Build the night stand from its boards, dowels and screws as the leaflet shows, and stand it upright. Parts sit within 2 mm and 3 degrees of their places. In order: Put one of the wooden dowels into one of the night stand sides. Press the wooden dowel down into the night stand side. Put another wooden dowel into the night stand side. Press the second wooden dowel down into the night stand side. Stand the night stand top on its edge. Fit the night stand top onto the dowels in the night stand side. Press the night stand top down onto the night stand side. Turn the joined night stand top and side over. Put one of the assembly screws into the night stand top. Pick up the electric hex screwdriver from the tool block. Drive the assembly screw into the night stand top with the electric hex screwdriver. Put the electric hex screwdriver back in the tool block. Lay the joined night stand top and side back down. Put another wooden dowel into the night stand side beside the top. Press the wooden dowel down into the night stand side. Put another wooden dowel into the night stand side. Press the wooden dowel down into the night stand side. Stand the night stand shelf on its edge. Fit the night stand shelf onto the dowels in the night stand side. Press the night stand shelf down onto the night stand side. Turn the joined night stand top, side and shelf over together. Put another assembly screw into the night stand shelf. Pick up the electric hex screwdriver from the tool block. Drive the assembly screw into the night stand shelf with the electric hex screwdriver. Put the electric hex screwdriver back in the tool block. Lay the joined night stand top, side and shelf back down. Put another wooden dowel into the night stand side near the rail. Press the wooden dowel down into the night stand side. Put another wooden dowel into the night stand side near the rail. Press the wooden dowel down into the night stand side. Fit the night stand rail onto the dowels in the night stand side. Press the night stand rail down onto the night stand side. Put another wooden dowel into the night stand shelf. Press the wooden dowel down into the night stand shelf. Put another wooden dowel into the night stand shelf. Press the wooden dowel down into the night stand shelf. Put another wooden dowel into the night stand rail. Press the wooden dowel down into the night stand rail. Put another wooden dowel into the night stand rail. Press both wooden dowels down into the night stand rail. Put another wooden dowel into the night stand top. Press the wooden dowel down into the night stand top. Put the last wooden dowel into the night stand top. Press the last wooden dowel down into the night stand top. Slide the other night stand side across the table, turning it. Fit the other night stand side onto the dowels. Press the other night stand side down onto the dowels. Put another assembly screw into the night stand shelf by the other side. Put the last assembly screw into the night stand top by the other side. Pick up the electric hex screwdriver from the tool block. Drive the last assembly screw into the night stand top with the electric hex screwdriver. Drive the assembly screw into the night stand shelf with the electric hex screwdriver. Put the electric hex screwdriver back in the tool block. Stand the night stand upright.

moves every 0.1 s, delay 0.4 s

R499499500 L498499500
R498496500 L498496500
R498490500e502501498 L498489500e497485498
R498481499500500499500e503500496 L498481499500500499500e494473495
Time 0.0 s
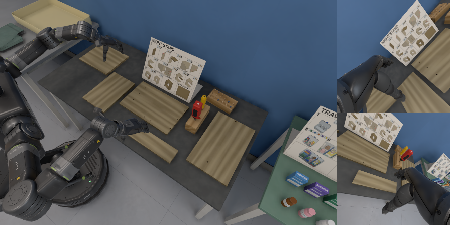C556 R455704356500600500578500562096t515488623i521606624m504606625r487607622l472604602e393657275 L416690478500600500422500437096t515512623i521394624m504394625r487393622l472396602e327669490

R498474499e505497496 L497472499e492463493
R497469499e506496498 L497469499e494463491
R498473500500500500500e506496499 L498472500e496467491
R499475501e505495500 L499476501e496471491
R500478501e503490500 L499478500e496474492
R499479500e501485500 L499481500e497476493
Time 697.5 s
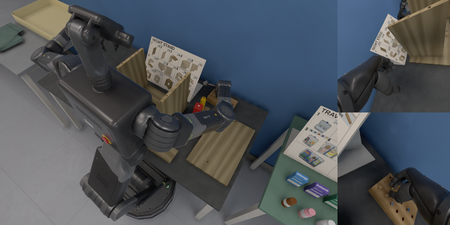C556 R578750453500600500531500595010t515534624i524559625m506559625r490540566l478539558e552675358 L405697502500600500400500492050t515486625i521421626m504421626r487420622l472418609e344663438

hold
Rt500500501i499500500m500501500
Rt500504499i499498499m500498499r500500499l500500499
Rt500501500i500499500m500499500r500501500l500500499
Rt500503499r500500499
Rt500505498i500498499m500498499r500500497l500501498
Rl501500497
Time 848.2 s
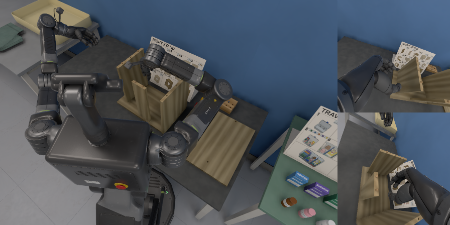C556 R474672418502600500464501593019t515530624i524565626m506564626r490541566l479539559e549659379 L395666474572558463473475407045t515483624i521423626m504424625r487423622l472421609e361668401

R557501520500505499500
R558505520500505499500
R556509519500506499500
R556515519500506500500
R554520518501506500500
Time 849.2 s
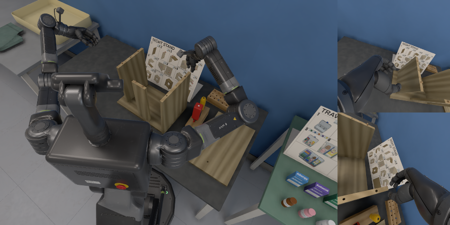C556 R529677437503600498480502598018t515530624i524563626m506564626r490541566l479539559e570662355 L395666474572558463473475407045t515483624i521423626m504424625r487423622l472421609e361668401

R541542510501506500500
R539544509501506500500
R538546508501506500500
R536547508501506500500
R535547509501506500500
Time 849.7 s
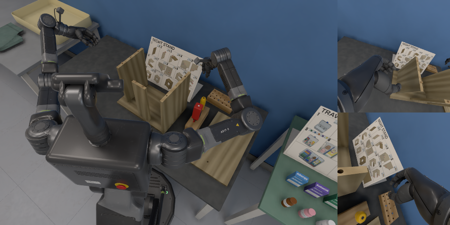C556 R551695443503600498490502600018t515530624i524563626m506564626r490541566l479539559e573666348 L395666474572558463473475407045t515483624i521423626m504424625r487423622l472421609e361668401

R535547509501506500500
R535547510501506500500
R534547510500506500500
R531544510501505501500
R527537509501505501500
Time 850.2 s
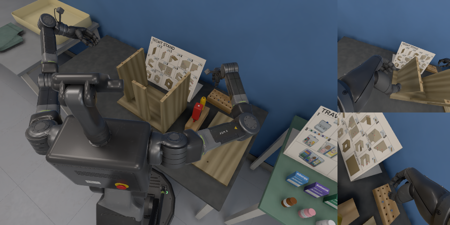C556 R570717448502600499500501600018t515530624i524563626m506564626r490541566l479539559e573673346 L395666474572558463473475407045t515483624i521423626m504424625r487423622l472421609e361668401

R523530508501504500500
R516520507
R509512504501501499500
R503505502
R501501500500501500500
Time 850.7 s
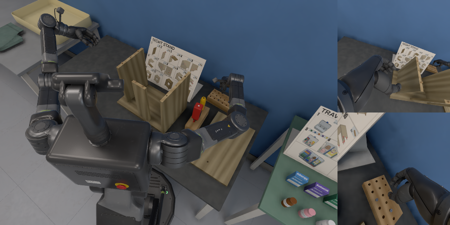C556 R585739452500600499509501600018t515530624i524563626m506564626r490541566l479539559e567681352 L395666474572558463473475407045t515483624i521423626m504424625r487423622l472421609e361668401

hold
R499498499
hold
hold
hold
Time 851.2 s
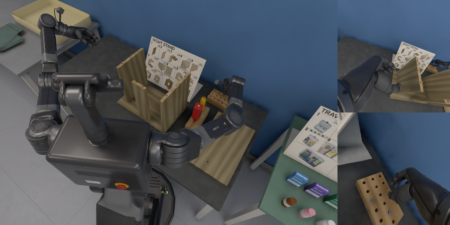C556 R589744454500600499511501599018t515530624i524563626m506564626r490541566l479539559e563683357 L395666474572558463473475407045t515483624i521423626m504424625r487423622l472421609e361668401

hold
hold
R498498499
hold
hold
R499498500
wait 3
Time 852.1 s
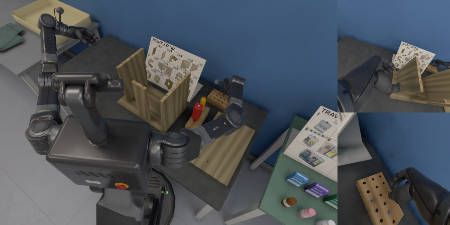C556 R589744454500600499511501599018t515530624i524563626m506564626r490541566l479539559e563683357 L395666474572558463473475407045t515483624i521423626m504424625r487423622l472421609e361668401

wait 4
R500506499501500500500i500499500m500499500
R500513499t501505499i500497499m500497499r500500499l500500499
R500517499t500502500i500499500m500498500r500500501l500500501
R500513499t501503499i500498499m500498499r499500500l501500500
R499507499t500499500i500501500m500500501r500500501l500500501
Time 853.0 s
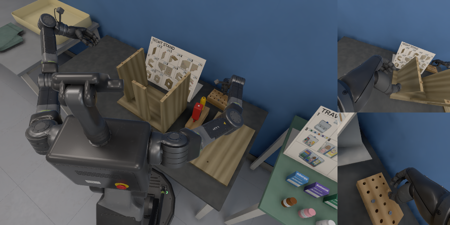C556 R589744454500600499511501599018t515530624i524563626m506564626r490541566l479539559e562683358 L395666474572558463473475407045t515483624i521423626m504424625r487423622l472421609e361668401

hold
Ri500501501
hold
Rm500500499
Rt500504501i500495500m500494500
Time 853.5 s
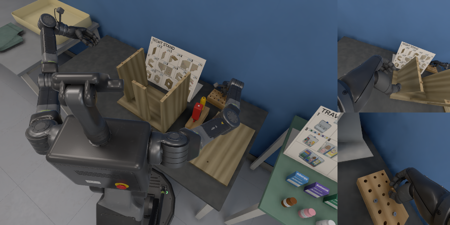C556 R589750454500600500511500599013t515533624i524561625m506561625r490541566l479539560e560685359 L395666474572558463473475407045t515483624i521423626m504424625r487423622l472421609e361668401

Ri500494500m500494500
Rt500505500m500495500
Rt500504499i500497499m500497499l500500499
Rt500502500i500499500m500500499
Rt500501500
hold
Rl501500500
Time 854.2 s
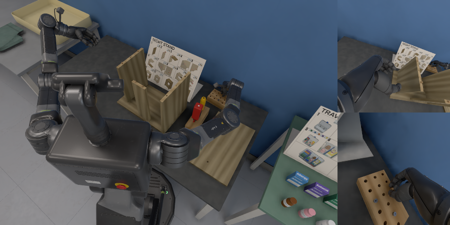C556 R589750454500600500511500599005t515536625i524557626m506556626r490541566l478539560e560685359 L395666474572558463473475407045t515483624i521423626m504424625r487423622l472421609e361668401

hold
hold
Rt500497500i500502500m500503501
Rt500496500i500503500
Rm500503500
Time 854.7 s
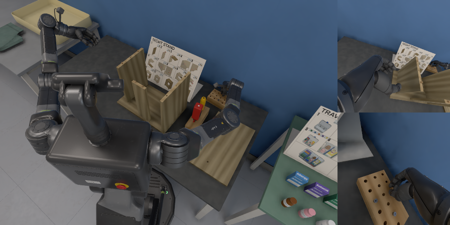C556 R589750454500600500511500599003t515538624i524556626m506556625r491541566l479539559e560685359 L395666474572558463473475407045t515483624i521423626m504424625r487423622l472421609e361668401

hold
hold
hold
hold
Rt500504500i500497499m500498500
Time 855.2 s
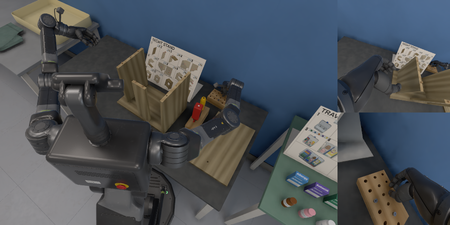C556 R589750454500600500511500599009t515535624i524558626m506559626r491541566l479539559e560685359 L395666474572558463473475407045t515483624i521423626m504424625r487423622l472421609e361668401

Rt500504499m500499500
Rt501508498i499495499m500497499r499500498l500500498
Rt501500500i500501500m500499500r499500500l500500501
Rt500502500i499500500m500499500r500500499l500501500
Rt500503499i500499499m500499499r500500497l500501498
Rt500505498m500498499r500500497
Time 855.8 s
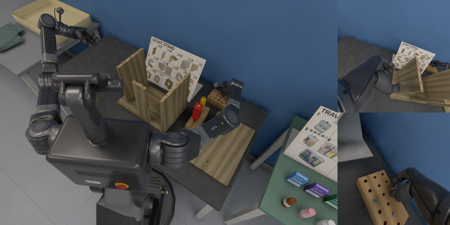C556 R589750454500600500511500599004t515538624i524556625m506558625r490541566l479539559e560685359 L395666474572558463473475407045t515483624i521423626m504424625r487423622l472421609e361668401

Rt500504499r500500497
Rr500500497l500500498
Rl500500498
Rr500500497l500501498
Rr500501498l501501498
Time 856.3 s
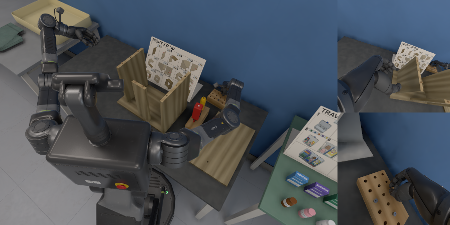C556 R589750454500600500511500599000t516541623i524555624m506557624r490541563l479540557e560685359 L395666474572558463473475407045t515483624i521423626m504424625r487423622l472421609e361668401

Rt500502499m500499500r500500499l500500499
Rt500499500m500499500r500500501l500499501
Ri500501500m500501500
Rt500498500i500502500m500502500
Rt500498500i500503500m500503500
Rt500497500i500504500m500504500
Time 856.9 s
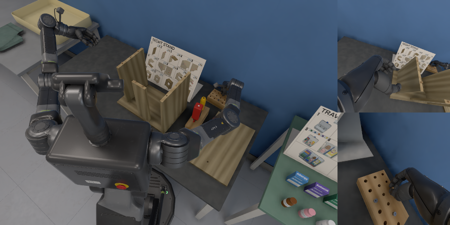C556 R589750454500600500511500599000t516541624i524555624m506557625r490541559l479541554e560685359 L395666474572558463473475407045t515483624i521423626m504424625r487423622l472421609e361668401

Rt500494500i500505500m500504500r500500502l500500502
Rt500494501i500504501r500499503
Rt500495501i500503501m500502501
Ri500502501r500500502l501500502
Rt500498500r500500502
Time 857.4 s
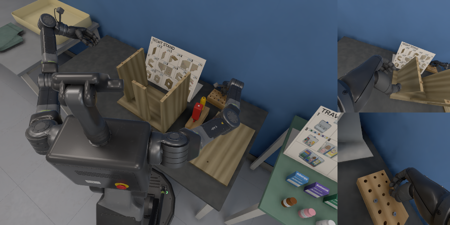C556 R589750454500600500511500599006t515538624i524558624m506560625r490541560l478540555e560685359 L395666474572558463473475407045t515483624i521423626m504424625r487423622l472421609e361668401

Rr500500502
Rr500500502l500500501
hold
Rl500499501
R500496499
R500486500e505492498
R500476501
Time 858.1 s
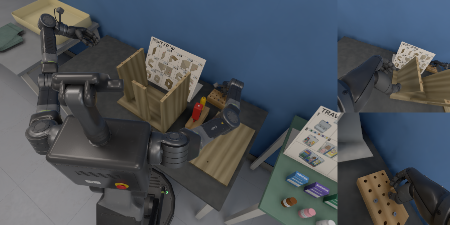C556 R589750454500600500511500599018t515530624i524563625m506563626r490540566l478540559e560685359 L395666474572558463473475407045t515483624i521423626m504424625r487423622l472421609e361668401

R500479500
hold
hold
hold
hold
hold
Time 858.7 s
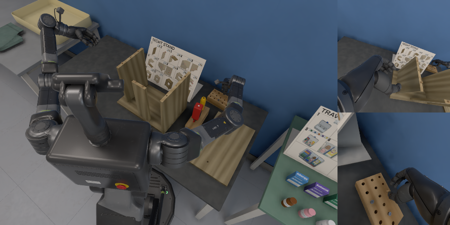C556 R589744455500600500511500599018t515530624i524563625m506563626r490540566l478539559e562682358 L395666474572558463473475407045t515483624i521423626m504424625r487423622l472421609e361668401

R498506498t500503499i500499499m500498499
R498513497t500507498i500497499m500496498r500501498l500501498
R498517497t500502500i500499500m500499500r500501500l501500500
R500513498t500504499i500498500m500498499r500500499l501500499
R500508498r500500497l500500497
R499502499t500498501i500501501m500501501r500500501l500500501
Ri500501501
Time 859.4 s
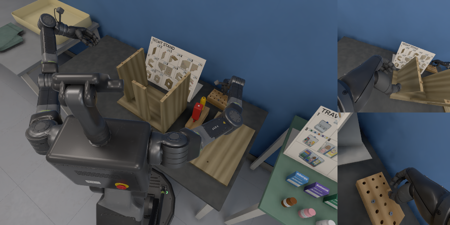C556 R589746454500600500511500599013t515533623i524562625m506561625r490540566l478539559e562683358 L395666474572558463473475407045t515483624i521423626m504424625r487423622l472421609e361668401

Rr500500502l500500502
Rr500500501l500500501
hold
Rt500505500i500494500m500494500
hold
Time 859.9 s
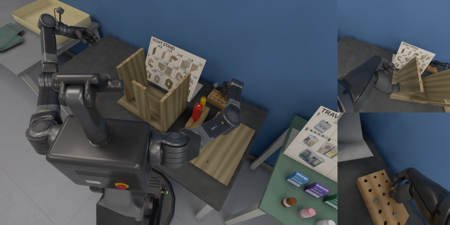C556 R589750454500600500511500599013t515533624i524561626m506561625r490540565l479539559e561685359 L395666474572558463473475407045t515483624i521423626m504424625r487423622l472421609e361668401

Rt500502499i500498499m500499499
Rt500506499i499496499m500497499r500500499l500500499
Rt500508498i499496499m500496499r500500497l501500497
Rt500500501i500499500m500499500r499500500l501500500
Rt500499500r500500501l500500501
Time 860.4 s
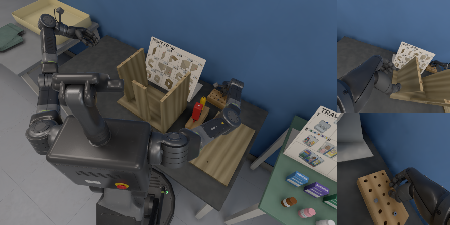C556 R589750454500600500511500599006t515536625i524557626m506557626r490540566l479539560e561685359 L395666474572558463473475407045t515483624i521423626m504424625r487423622l472421609e361668401

Rt500504498i500498499m500498499r500500499l500501500
Rr500500497l500500497
Rr500500498l501500498
Rt500501500i499500500m500500499
Rt500497501i500503500m500502500r500500502l500500502
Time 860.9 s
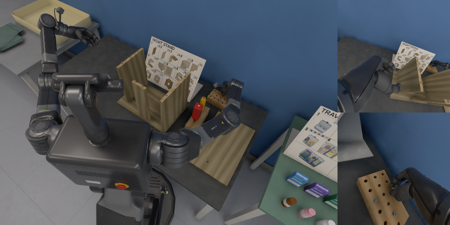C556 R589750454500600500511500599002t515538624i523555625m506556625r490540566l479539559e561685359 L395666474572558463473475407045t515483624i521423626m504424625r487423622l472421609e361668401

Rt500495501i500505500m500504500
Rt500495501m500504501r500500502
Rm500502501l500500501
hold
hold
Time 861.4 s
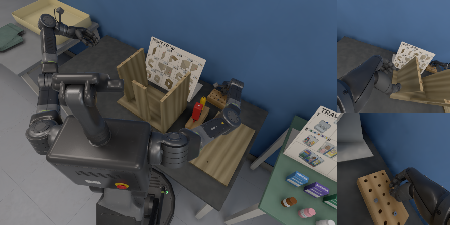C556 R589750454500600500511500599002t515539624i523555625m506556624r490540564l479539557e560685359 L395666474572558463473475407045t515483624i521423626m504424625r487423622l472421609e361668401

Rt500504500i500497501m500496500
hold
Rt500502499i501500500m500499499
Rt500506498i500498498m500497498r500500499l500500499
Rt500501500i500498500m500499500r500500501l501500500
Rt500499500i499500500m500501500
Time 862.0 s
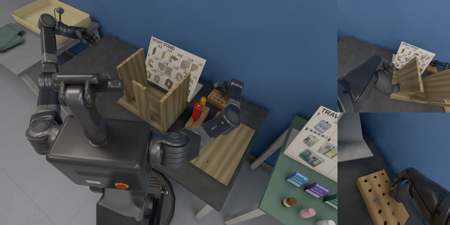C556 R589750454500600500511500599007t515536625i524558626m507557626r490540566l479539559e560685359 L395666474572558463473475407045t515483624i521423626m504424625r487423622l472421609e361668401

Rt500502499i499498499m500499499r500500499
Rt501505498r500500497l500500497
Rm500498499
R499498499i500498500r500500497
R499494499r500500497l500500498
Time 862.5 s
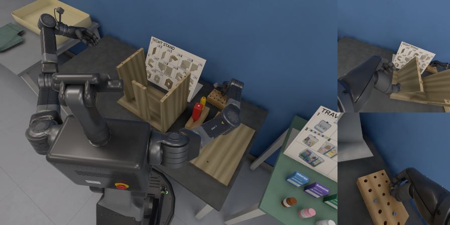C556 R589750454500600500511500599003t515538624i523556625m507556625r490540566l479539559e560685359 L395666474572558463473475407045t515483624i521423626m504424625r487423622l472421609e361668401

R499487499t500503499l501501498
R500478499r500500497l501501498
R499470498501500500500l500501498
R496463496r500501498
R489458494501499500500l500501498
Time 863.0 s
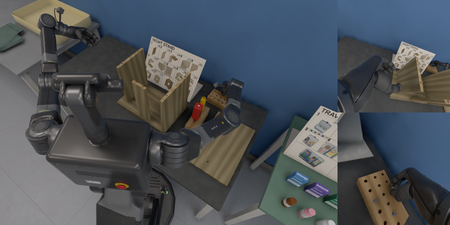C556 R589749454500600500511500599000t515540623i523556625m507555624r490540562l479539556e561685359 L395666474572558463473475407045t515483624i521423626m504424625r487423622l472421609e361668401

R477456489500498500500r499501499
R467457485500496500500i499497499r499501499
R460457483501495500500e517484477
R458457484501494500500r500501499e514482482
R458457485500494501500i500498499e510484488
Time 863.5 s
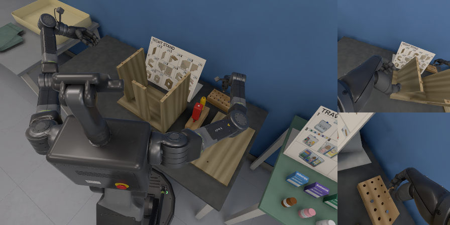C556 R587734453500600501510499599000t515540623i523556625m507555624r491541559l479541553e567680354 L395666474572558463473475407045t515483624i521423626m504424625r487423622l472421609e361668401

R458457486500494501500
R459455486500493501500
R460454486500493500500
R461454485500492500500
R461454484500492500500
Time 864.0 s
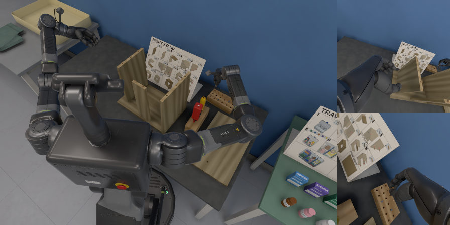C556 R568714446501600502502498600000t515540623i523555625m507555624r490542557l479541552e574672343 L395666474572558463473475407045t515483624i521423626m504424625r487423622l472421609e361668401

R462454483499491501500
R462455482499490501500
R461457482499488500500
R459459481499487500500
R456465482499486500500
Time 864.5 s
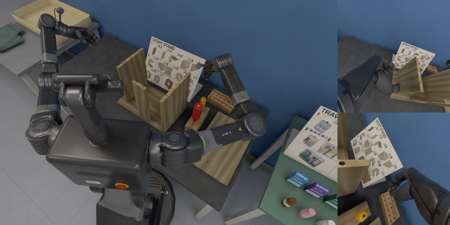C556 R549693439501600503490497599000t515540623i524555625m507555624r490542557l479541552e576667342 L395666474572558463473475407045t515483624i521423626m504424625r487423622l472421609e361668401

R456474484499486500500e493491516
R460487488499488500500
R468497492499491500500
R481504496499495500500
R492506498
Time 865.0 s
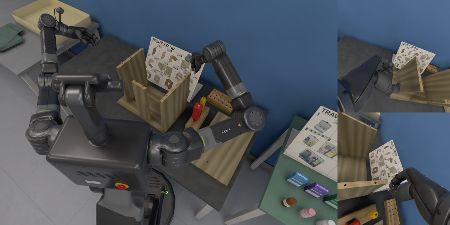C556 R530674431500600502470498595000t515540623i524555625m507555624r490542557l479541552e574662347 L395666474572558463473475407045t515483624i521423626m504424625r487423622l472421609e361668401

R499505499
hold
hold
hold
Rt501503499
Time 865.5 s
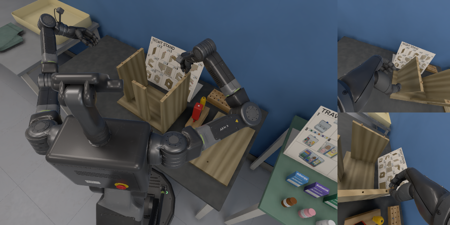C556 R519674429500600500460500592000t515540623i524555625m507555624r490542557l479541552e572662352 L395666474572558463473475407045t515483624i521423626m504424625r487423622l472421609e361668401

hold
Ri499497499
hold
hold
hold
hold
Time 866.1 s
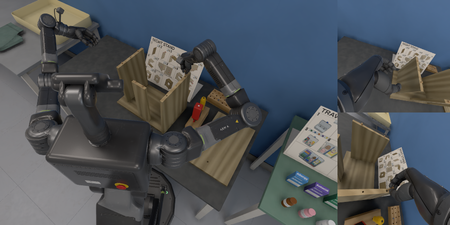C556 R519674429500600500460500592000t515540623i524555625m507555624r490542557l479541552e572662352 L395666474572558463473475407045t515483624i521423626m504424625r487423622l472421609e361668401

hold
hold
hold
R500502498502500504500
R501504497503500507500
R501504496503500506500
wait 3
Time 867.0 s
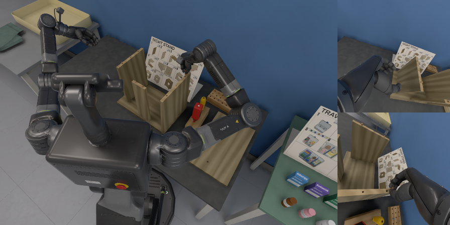C556 R519675429499600501460498592000t515540623i523555625m507555624r490542557l479541552e572662351 L395666474572558463473475407045t515483624i521423626m504424625r487423622l472421609e361668401

hold
hold
R500499499
hold
hold
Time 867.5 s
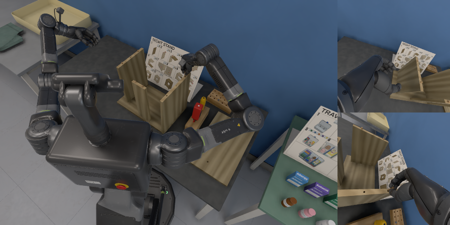C556 R519676428494600504460494592000t515540623i523555625m507555624r490542557l479541552e574664348 L395666474572558463473475407045t515483624i521423626m504424625r487423622l472421609e361668401

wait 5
R500501499
R500502499
R501503499
R500502498
R500504498
R500505499
R500504499
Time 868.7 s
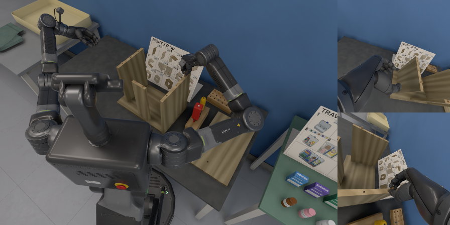C556 R519677428494600504460494592000t515540623i523555625m507555624r490542557l479541552e574664348 L395666474572558463473475407045t515483624i521423626m504424625r487423622l472421609e361668401

Ri500499500
hold
hold
hold
hold
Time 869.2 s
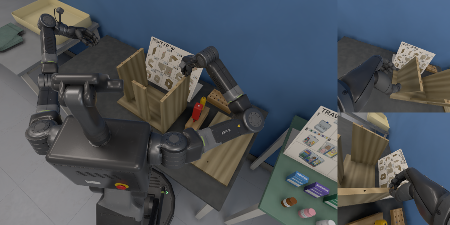C556 R519679428494600504460494592000t515540623i523555624m507555624r490542557l479541552e574665347 L395666474572558463473475407045t515483624i521423626m504424625r487423622l472421609e361668401

Rt500502499i500500499l500500501
Rt500498500i500503500m500503501r500499502
Rt500493501i500506500m500506501r500498507l501498505
Rt499492501i500506501m500507501r500499505l500499503
Rm500505501l500499502
Rr500500502l500500502
hold
Rr500500502
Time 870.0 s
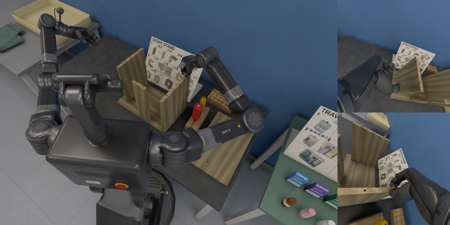C556 R519679428494600504460494592008t515536623i523559625m507559625r490540562l479540555e574665347 L395666474572558463473475407045t515483624i521423626m504424625r487423622l472421609e361668401

Rr500500502l500500502
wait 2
R499494499499500498500
R499489499499500497500
R500484498498500496500
R503484497498500495500
R507491495
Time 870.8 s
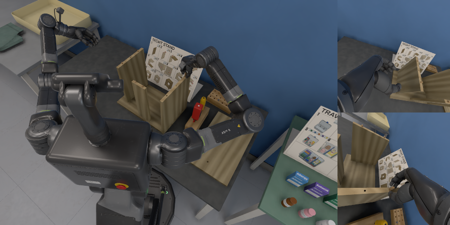C556 R519679428494600504460494592015t515532624i523562625m507562625r490540566l478540559e574665347 L395666474572558463473475407045t515483624i521423626m504424625r487423622l472421609e361668401

R510500494
R509507495
R504510496
R501513498
R501517498
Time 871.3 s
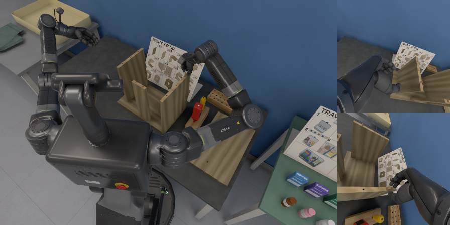C556 R521674427500600501460499592015t515532624i523562625m507562625r490540566l478540559e573662350 L395666474572558463473475407045t515483624i521423626m504424625r487423622l472421609e361668401

R501523497
R501528496
R501530496
R502530495i501500501
R502528495
